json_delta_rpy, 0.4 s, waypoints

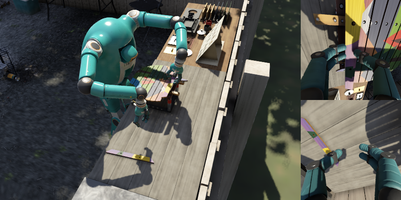R 470 -361 874, 0 -4 -100, 17 99 -4, 39, tips 0 -29 145, 12 27 146, -12 27 146. L 470 32 928, -24 -4 -97, -95 -19 24, 16, tips 0 15 143, 12 -18 146, -12 -18 146. Base. Camera 1133 -1282 2134, -39 61 -69, 85 52 -2

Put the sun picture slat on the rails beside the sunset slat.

{"right": {"position": {"x": 9.3, "y": -100.1, "z": -57.3}, "rotation": {"roll": 1.6, "pitch": -0.6, "yaw": 19.3}, "thumb": {"thumb_x": 0.0, "thumb_y": 0.4, "thumb_z": 0.1}, "index": {"index_x": 0.0, "index_y": -0.1, "index_z": -0.1}, "middle": {"middle_x": 0.0, "middle_y": -0.2, "middle_z": -0.1}}, "left": {"position": {"x": 0.2, "y": -2.8, "z": -9.4}, "rotation": {"roll": -0.2, "pitch": -0.3, "yaw": 0.3}, "grip": 0.01, "thumb": {"thumb_x": 0.0, "thumb_y": -29.1, "thumb_z": -19.3}, "index": {"index_x": 0.0, "index_y": 19.3, "index_z": -7.6}, "middle": {"middle_x": 0.0, "middle_y": 21.1, "middle_z": -8.1}}, "base": {"forward": 0.0, "left": -0.2, "turn_left": 0.0}}
